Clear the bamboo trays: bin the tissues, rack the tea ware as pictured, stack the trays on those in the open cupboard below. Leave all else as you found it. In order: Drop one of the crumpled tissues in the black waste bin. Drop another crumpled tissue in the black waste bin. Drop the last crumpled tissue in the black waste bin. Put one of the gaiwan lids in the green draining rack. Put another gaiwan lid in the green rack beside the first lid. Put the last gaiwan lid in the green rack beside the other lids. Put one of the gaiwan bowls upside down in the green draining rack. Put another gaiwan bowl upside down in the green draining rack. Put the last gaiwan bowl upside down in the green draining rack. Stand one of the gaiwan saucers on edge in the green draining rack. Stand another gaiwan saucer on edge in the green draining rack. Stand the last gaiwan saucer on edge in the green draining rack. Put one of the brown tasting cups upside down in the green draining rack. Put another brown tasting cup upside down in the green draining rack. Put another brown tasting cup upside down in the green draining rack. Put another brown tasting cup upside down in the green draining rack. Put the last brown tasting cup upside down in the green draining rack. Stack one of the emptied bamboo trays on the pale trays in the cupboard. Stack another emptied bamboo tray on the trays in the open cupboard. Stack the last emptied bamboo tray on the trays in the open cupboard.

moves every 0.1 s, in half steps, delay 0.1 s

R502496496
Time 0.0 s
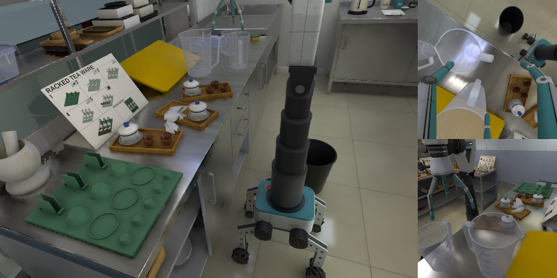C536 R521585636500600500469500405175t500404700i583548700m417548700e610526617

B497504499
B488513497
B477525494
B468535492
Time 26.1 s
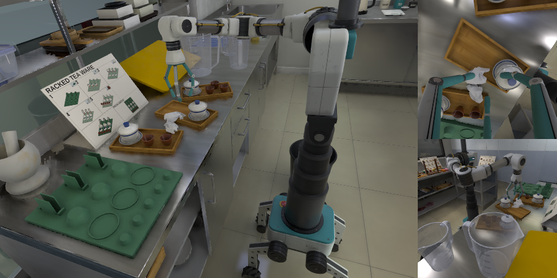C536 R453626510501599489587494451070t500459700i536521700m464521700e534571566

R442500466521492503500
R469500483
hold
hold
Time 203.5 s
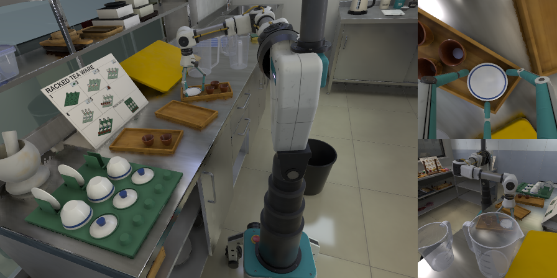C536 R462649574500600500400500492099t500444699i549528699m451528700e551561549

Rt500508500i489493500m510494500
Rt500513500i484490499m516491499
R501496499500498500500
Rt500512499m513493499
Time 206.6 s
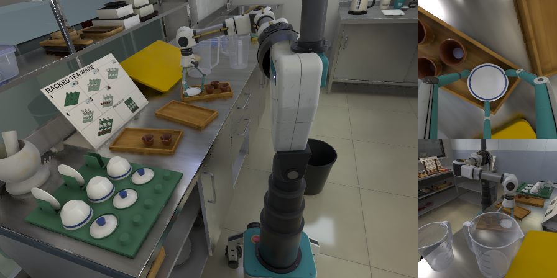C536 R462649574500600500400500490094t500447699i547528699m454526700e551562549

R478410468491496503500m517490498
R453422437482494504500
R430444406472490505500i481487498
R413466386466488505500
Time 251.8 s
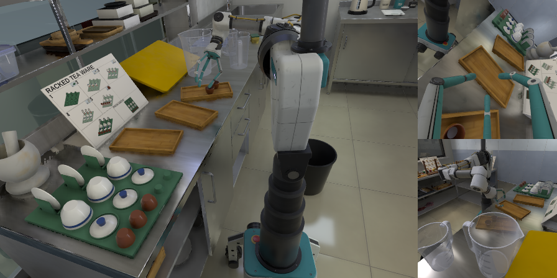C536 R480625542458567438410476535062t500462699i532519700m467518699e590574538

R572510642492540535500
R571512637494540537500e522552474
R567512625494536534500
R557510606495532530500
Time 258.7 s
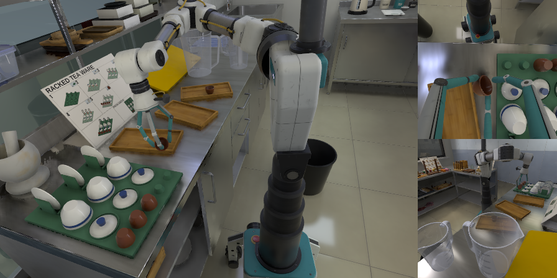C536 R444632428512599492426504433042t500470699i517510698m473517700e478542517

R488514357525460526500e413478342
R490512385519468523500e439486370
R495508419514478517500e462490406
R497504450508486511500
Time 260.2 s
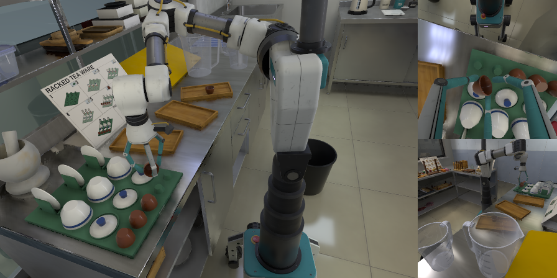C536 R440635402495599509445505417042t500470699i517510698m473517700e459536482

R507536493
R509548492
R509542492
R510524487496500498500
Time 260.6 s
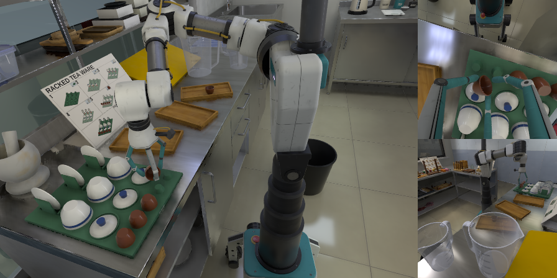C536 R441640402495599509445505417042t500470699i517510698m473517700e458539480

R513506479494500497500
R513494473490500496500
R515492472489500494500
R515498472485500493500
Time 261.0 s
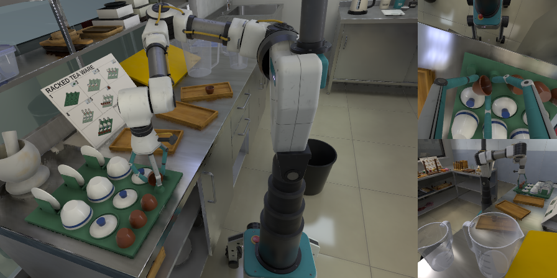C536 R442643399496600507445504417042t500470699i517510698m473517700e457541480

R515506475483500491500
R513512476485500493500
R510518479489500494500
R510522482
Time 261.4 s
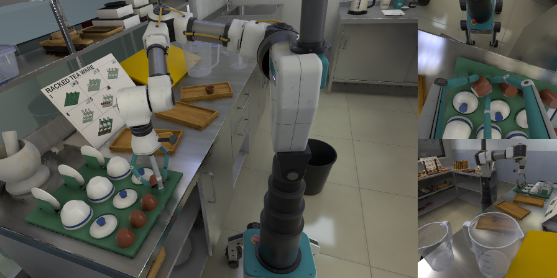C536 R445643394501600498445499417041t500470699i517510698m472516700e457544482

R507524487
R506520492
Rt500505499m506493498
Rt500502500m502498500
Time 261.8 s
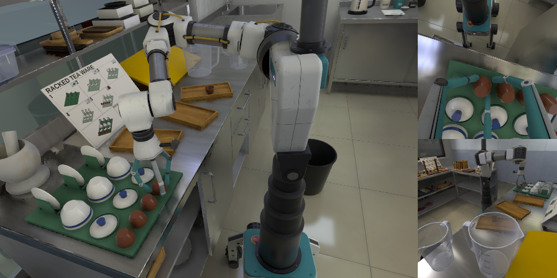C536 R446647392503600496445498417041t500471699i517510698m473516700e456548482

Rt500499500m499500500
Rt500499500i501501500m499501500
Rt500498500i502501500m498501500
Rt500498500i503502500m498501500
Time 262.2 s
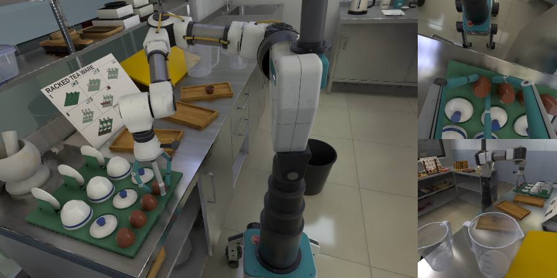C536 R446648392502600496445498417044t500469700i517510698m471518700e456548482

Rt500496500i504502500m496501500
Rm497501500
Rt500499500i507504501m499500500
Ri507504501m502499500
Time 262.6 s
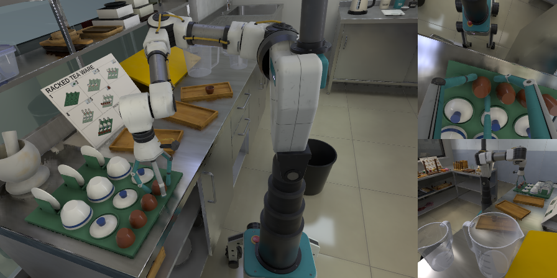C536 R446648392502600495445498417052t500465700i522512698m468519700e456548482

Ri507504501
Rm502499500
Rm501499500
Ri501501501
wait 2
R501474499e504480504
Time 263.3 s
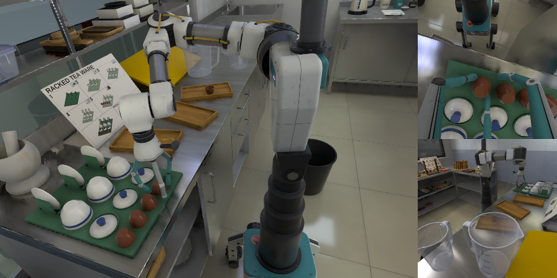C536 R446648392502600495445498417056t500465700i530517700m470517700e456548482

R500448500t500497500i502501500m498501500
R500418511500502497500i503502500m497501500
R504408533499508493500t500497500
R507422577498518483500
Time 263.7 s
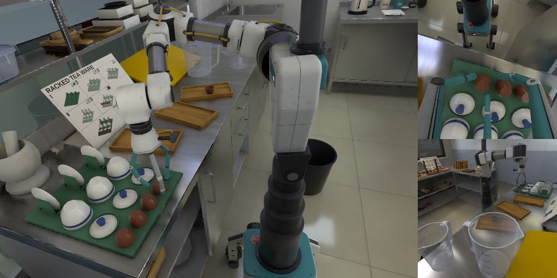C536 R446639393503600495445498417061t500463700i532518700m468518700e457544483

R510446620496528476500e560484620
R514468653495536469500e577502645
R516476664492540469500e593510649
R520482666492540472500e607524649
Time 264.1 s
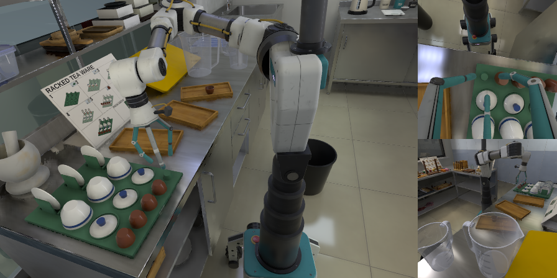C536 R448630412515598491432504427063t500462700i533519700m467518700e466540500

R523484666489540474500e620524640
R526486666488538479500e631530632
R529486666486540483500e643530621
R532488666486540486500e656538611
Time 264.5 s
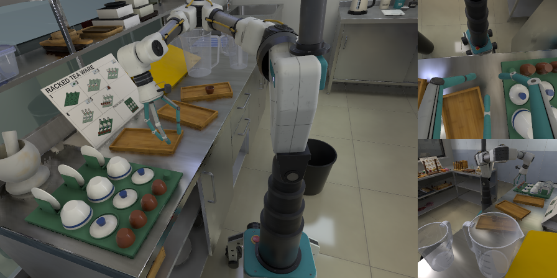C536 R452628440525594479418510444063t500462700i533519700m467518700e485543525

R536490665485540490500e668538597
R537492666483538494500
R540492666482538498500
R543492666482540504500
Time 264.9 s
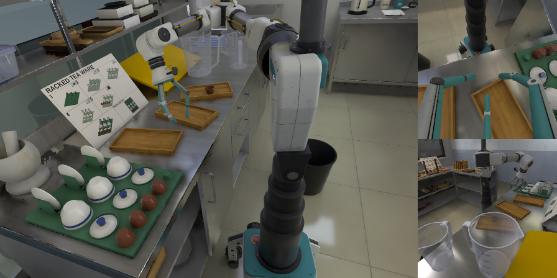C536 R457626467524590464407509463063t500462700i533519700m467518700e513550542

R547496665480540508500
R550496665479540512500
R553498665478540515500
R556500662477540519500e660550485
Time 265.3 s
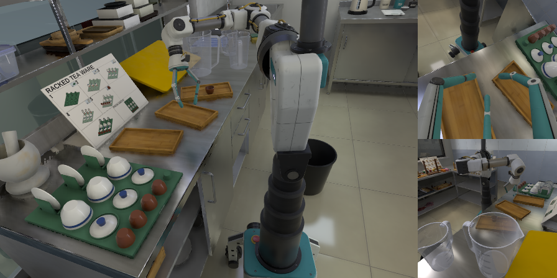C536 R464625494509585448401501485063t500462700i533519700m467518700e544559549

R557502661477540522500e648550478
R560504661477542528500e638556468
R563506658475542532500
R567510657477542536500
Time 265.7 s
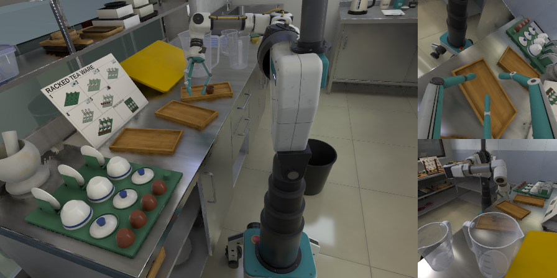C536 R471625521484576437401487510063t500462700i533519700m467518700e570567546

R569510656475544540500e593548458
R570514654476544545500e574556459
R570514651476544548500e556566460
R566516636479542548500e536562468
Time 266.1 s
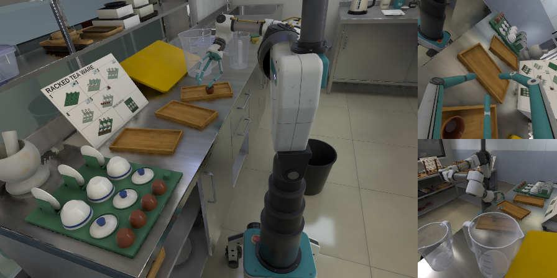C536 R480626548451559435413468537063t500462700i533519700m467518700e588576539

R560516617481538543500e518560475
R545512587488530534500
R530508560491520522500
R515502530495510513500
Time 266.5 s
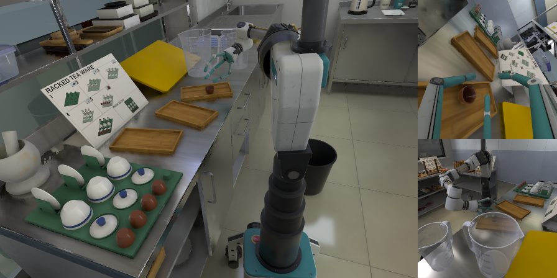C536 R488627568427538443432455557063t500462700i533519700m467518700e594586534

hold
hold
hold
hold
hold
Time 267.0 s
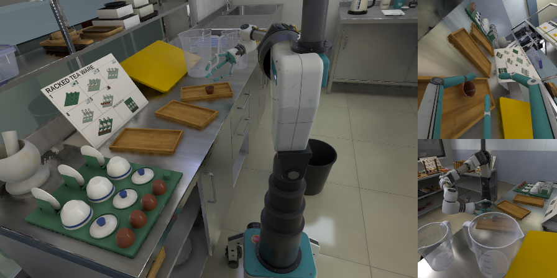C536 R489628571424534444435453560063t500462700i533519700m467518700e593588533

hold
R497496497
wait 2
R500496497
hold
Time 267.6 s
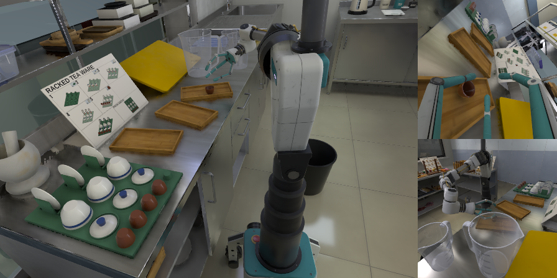C536 R489627571424534444435453560063t500462700i533519700m467518700e593588533

hold
R497520494500494500500t500496500i504502500m496503500
R496542493500486500500
R492560491501484499500m497502500
R489564491501486499500
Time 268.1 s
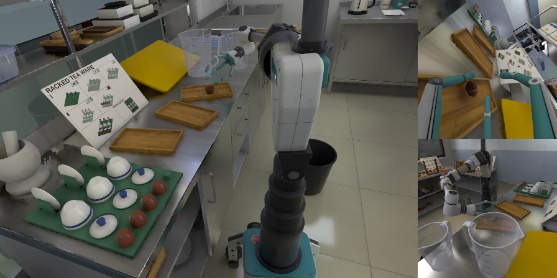C536 R488632570427534441433453557070t500459700i536521700m464521700e591588534

R490558490
R493548490
R497528491
R499512493t500503500i497499500m502499500
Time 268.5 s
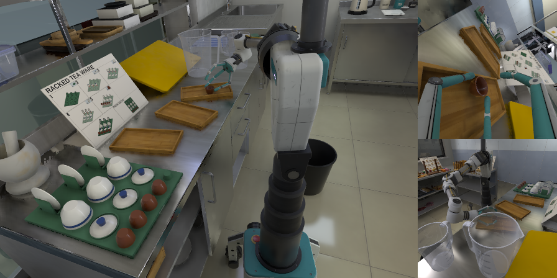C536 R487642569430534438430453554071t500458699i536521700m464521700e584590537

R502504496t500508500i493496500m507496500
R502502496t500512500i490494500m510494500
R503502497t500511500i490494500m511494500
R503502497t500504499i495497499m505497499
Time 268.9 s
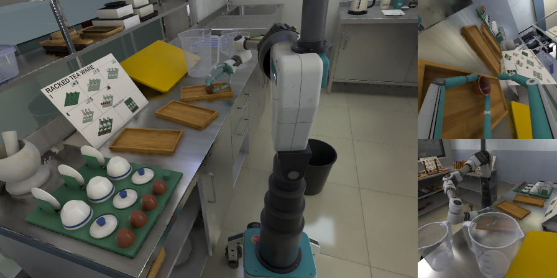C536 R487643569430535438430453554053t500468700i528516700m471517700e584590537

Rt500507498i492495497m509494497
Rt500510497i489493496m513490495
Rm512490496
Rt500512498i492496499m512487497
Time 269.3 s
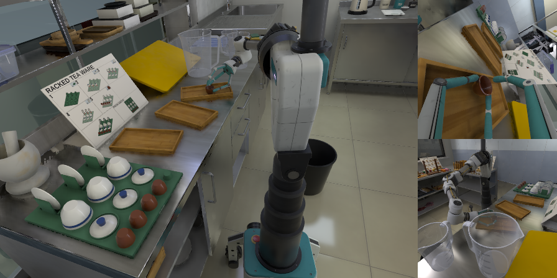C536 R487644569430535438430453554040t500470699i517510696m476518699e584590537

Ri496498500m510486497
Ri498499500
hold
Rm510484497
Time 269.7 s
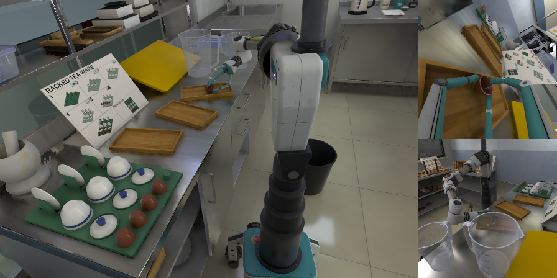C536 R487644569430535438430453554036t500471699i512507696m476518699e584590537

R502496496
hold
hold
R502472496t500510498i502501500m510486496
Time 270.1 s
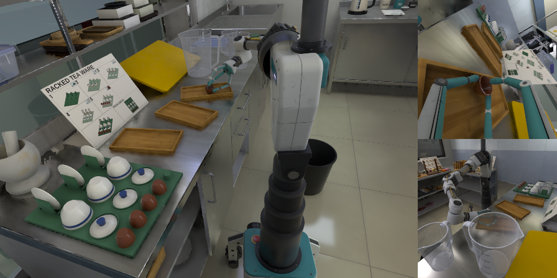C536 R487644569430535438430453554036t500471699i512507696m474518700e584590537

R500448492500498500500t500509498i503502501m508486497
R495418477503492497500t500508498i503502501m507487497
R488406453504484490500i503502501
R471418414510472479500m507488497
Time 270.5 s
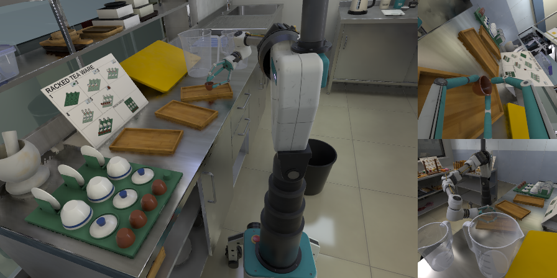C536 R487636567431536437428453552039t500470699i515509697m473517700e586588537

R457440377515462469500t500508498m508489497
R447464352519454465500e471450525
R443476339521452464500t500507499i501500500e450454531
R443482336523450467500e440456533
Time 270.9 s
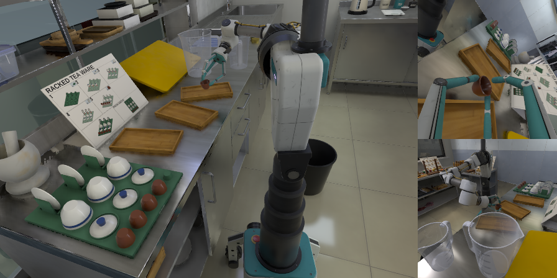C536 R481627547453552428412463531041t500470699i516509697m473516700e587580539

R444486335525452471500m508490497e421452536
R446488333526452475500e414452535
R446490333527452479500e400448535
R447492332530454482500e386446531
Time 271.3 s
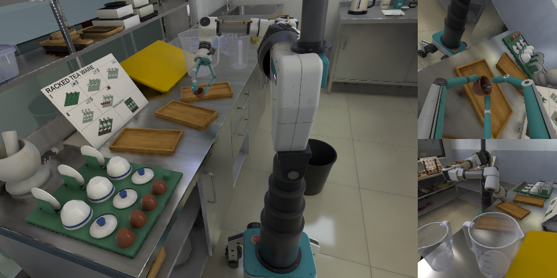C536 R474626520484568428403477500041t500470699i517509697m473516699e576573544

R447496332533454488500
R449498331531454492500
R450498329533454496500
R453500329534454501500e333430491
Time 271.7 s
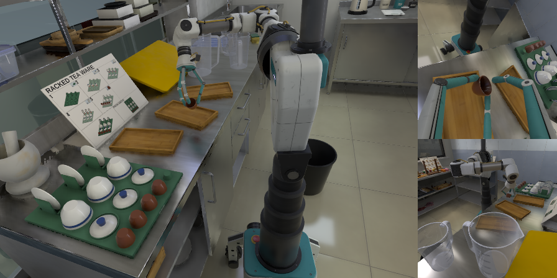C536 R466627493508580441405488471041t500470699i517509697m473516699e555563549

R454502328534454506500e322428476
R454504328535454511500e314424456
R456506326534454515500e312430436
R459510327534454518500e308436412
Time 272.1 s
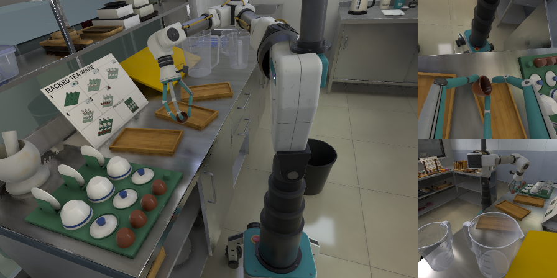C536 R459628466519591463417494444041t500470699i517509697m473516699e524550546

R459512327532454522500e316438391
R461514327532452528500e323446370
R463516331532452530500e336448349
R468516342530454532500
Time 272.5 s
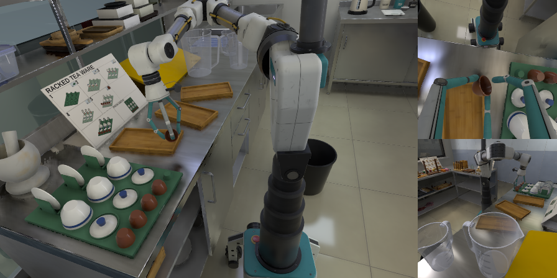C536 R451632440514598486436499423041t500470699i517509697m473516699e491539528

R473514362526460530500
R481510396518470524500
R487508429511480517500
R495504463505490511500
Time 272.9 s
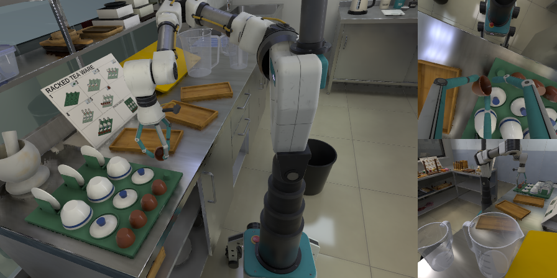C536 R446634419500600503455503411041t500470699i517509697m473516699e469533502

hold
R502498496500498503500
hold
hold
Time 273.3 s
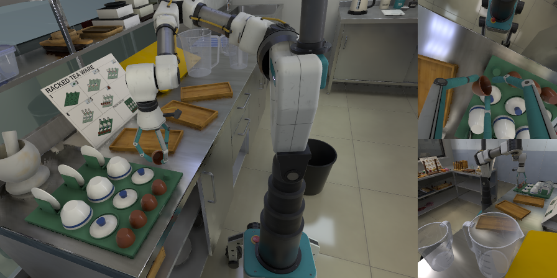C536 R445635416496600505457503410041t500470699i517509697m473516699e466532497

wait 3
R501498499
R501500499
hold
hold
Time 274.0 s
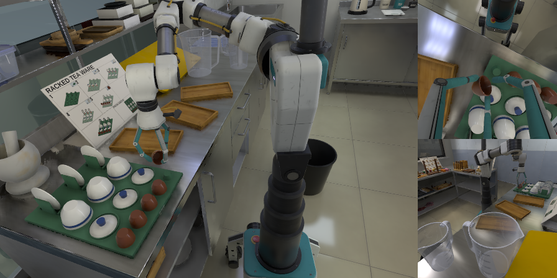C536 R445635416496600504458503409041t500470699i517509697m473516699e466532497

hold
R504516496
R507536493503500500500
R509548492
R509542492e488518487
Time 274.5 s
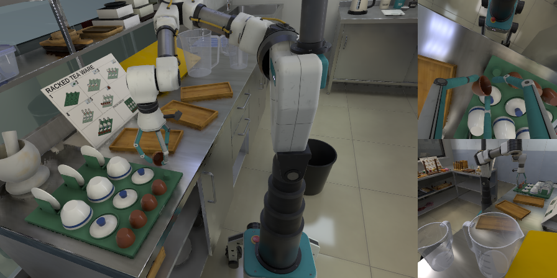C536 R445637416496600505458503409041t500470699i517509697m473516699e466534497

R510524487e492512491
R515506481499502501500e495504491
R518496475496502498500e497500494
R519494474493500496500e499502496
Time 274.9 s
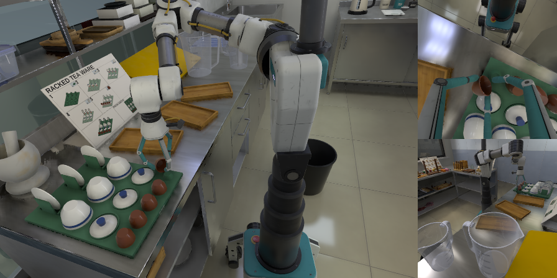C536 R446643414497600506457503410041t500470699i517509697m473516699e464536494

R519498474489500491500e501514510
R518504475487500490500e501524516
R516510479486500491500e502526517
R515516481490500493500
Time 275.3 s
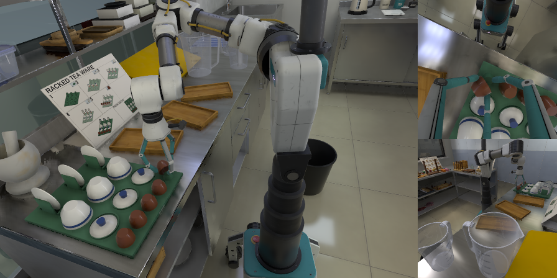C536 R449643410500600500457500410041t500470699i517509697m472516699e463538494

R512522483
R510524487
R506520492
Rt500505499m506493499
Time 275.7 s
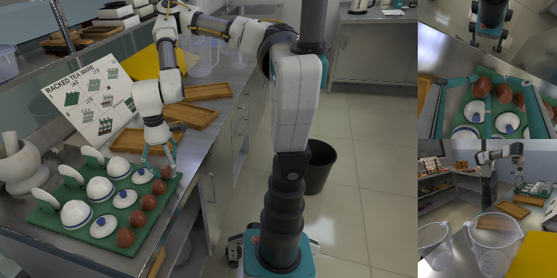C536 R452646407503600496457498410041t500470699i517509697m473516699e462541494

Rt500502500m502497500
Rt500499500m499500500
Rt500499500i501501500m499500500
Rt500498500i502501500m498500500
Rt500498500i503502500m497501500
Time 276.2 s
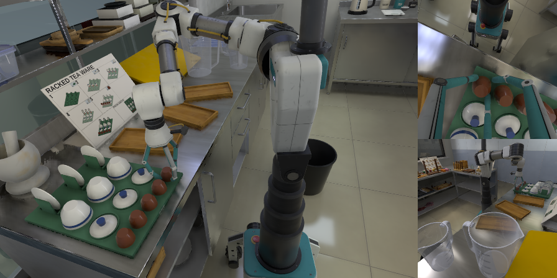C536 R452647407503600496457498410044t500468699i517510697m472517699e462542494

Rt500497500i503502500m497501500
hold
Rt500499500i507504501m499500500
Ri508505502m501499500
Ri507504502
